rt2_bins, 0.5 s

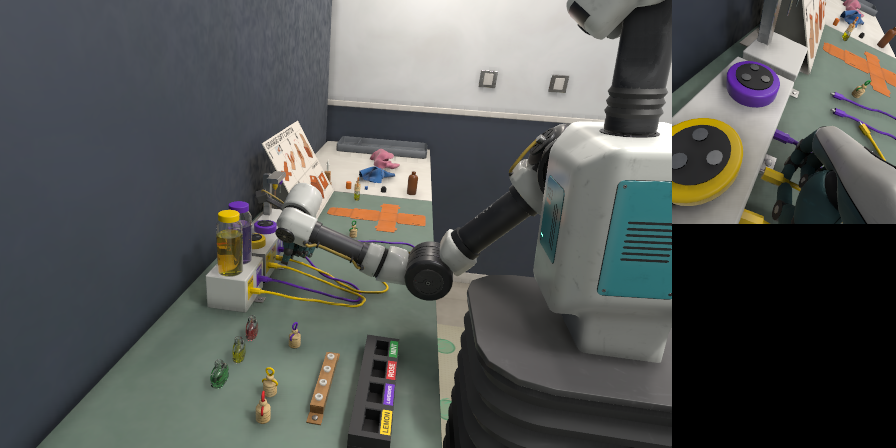R 575 -370 27, 26 11 -96, -7 -99 -13, 0, tips 16 38 106, 19 54 108, 6 45 63, -10 43 56, -22 42 51. Base. Camera 295 685 573, 14 -92 -37, -98 -17 5

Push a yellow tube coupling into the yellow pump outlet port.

0 133 128 129 128 128 128 255 126 123 133 126 132 133 128 128 128 128 128 128 128 128 128 128 128 128
